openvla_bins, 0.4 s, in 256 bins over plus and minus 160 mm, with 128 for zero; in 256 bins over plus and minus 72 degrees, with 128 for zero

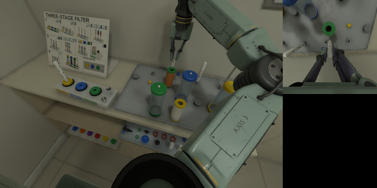R 164 -186 590, 0 65 76, -93 -27 24, 14. Base. Head 18 49. Camera 1326, 0 -66 -75

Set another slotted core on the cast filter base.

47 134 110 128 128 128 17 128 128 128 128 128
